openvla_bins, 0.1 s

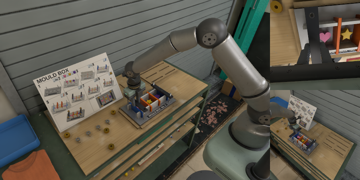R 4 67 997, 7 73 68, 75 -49 44, 23. Camera 807, 0 -77 -64

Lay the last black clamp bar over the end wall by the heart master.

128 131 131 128 128 128 0
